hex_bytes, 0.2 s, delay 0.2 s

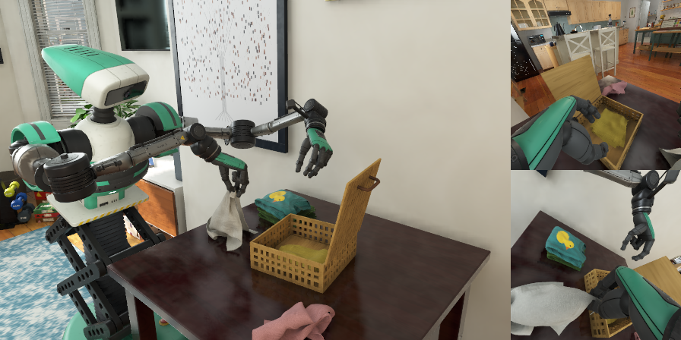R -70 438 1108, 9 99 -6, 94 -6 35, 0, tips 15 37 126, 24 49 125, 5 51 127, -10 43 56, -22 42 51. L 133 381 1124, -43 86 -27, -39 9 92, 45, tips 15 -17 124, 24 -77 126, 6 -77 125, -10 -41 66, -22 -39 60. Camera 1352, -1 32 95, 100 3 0

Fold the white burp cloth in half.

76E77E7118057A2928FFF80080080080080080080080080080080080080080080080B81E806800800800889800800800800800800800800800800800800800800800
